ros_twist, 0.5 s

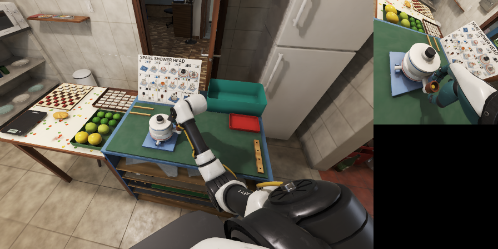R 544 -265 123, -1 -1 -100, 99 12 -1, 38, tips 15 20 124, 24 73 125, 6 74 125, -9 40 64, -21 39 59. Base. Camera 62 -43 701, 59 -33 -73, -48 -87 0

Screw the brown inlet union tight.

twist: {linear: {x: 0.001, y: 0.002, z: 0.001}, angular: {x: 0.00, y: 0.00, z: 0.05}}
gripper: {position: 0.030}
thumb: {thumb_x: 0.000, thumb_y: 0.010, thumb_z: 0.000}
index: {index_x: 0.000, index_y: -0.008, index_z: 0.000}
middle: {middle_x: 0.000, middle_y: -0.011, middle_z: 0.000}
ring: {ring_x: -0.002, ring_y: 0.002, ring_z: 0.002}
little: {little_x: 0.000, little_y: 0.000, little_z: 0.000}
cmd_vel: {linear: {x: 0.000, y: 0.000}, angular: {z: 0.000}}
